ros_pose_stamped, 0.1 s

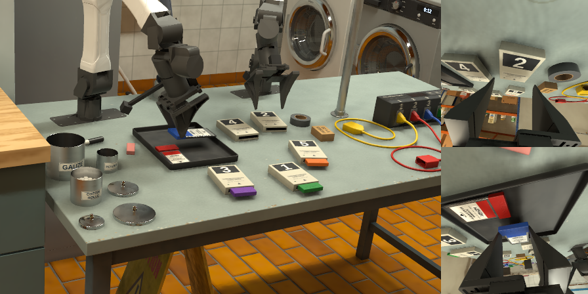R 333 -206 52, 8 46 -89, -99 15 -1, 53. L 290 129 56, 57 -20 -80, 34 94 2, 75. Camera 1700 -1182 714, -71 59 -38, 60 80 10
right_pose: {position: {x: 0.3328, y: -0.2061, z: 0.0517}, orientation: {x: -0.634, y: 0.735, z: 0.152, w: 0.184}}
right_gripper: {position: 0.0527}
left_pose: {position: {x: 0.2898, y: 0.1295, z: 0.0563}, orientation: {x: 0.167, y: 0.933, z: -0.048, w: 0.315}}
left_gripper: {position: 0.0750}

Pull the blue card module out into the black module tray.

right_pose: {position: {x: 0.3328, y: -0.2060, z: 0.0517}, orientation: {x: -0.635, y: 0.735, z: 0.152, w: 0.185}}
right_gripper: {position: 0.0427}
left_pose: {position: {x: 0.3290, y: 0.1174, z: 0.0606}, orientation: {x: 0.184, y: 0.932, z: -0.032, w: 0.311}}
left_gripper: {position: 0.0748}
